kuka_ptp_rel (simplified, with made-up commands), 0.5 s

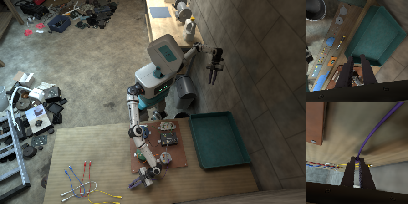R joints 84 35 -120 39 -119 84 116, 550 -624 31, -15 -79 -59, 98 -19 0, 11. L joints 76 102 -37 118 -58 87 122, 354 365 321, 45 -36 -82, 89 18 41, 20. Torso joints 376. Base. Camera 673 -617 1411, -37 36 -86, 62 78 6

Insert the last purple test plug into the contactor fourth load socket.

R: PTP_REL {A1 16.89, A2 10.53, A3 -0.39, A4 19.15, A5 -1.66, A6 7.12, A7 -16.73}
R: GRIP(0.0)
L: PTP_REL {A1 -0.03, A2 -0.13, A3 0.08, A4 0.00, A5 -0.07, A6 0.06, A7 0.12}
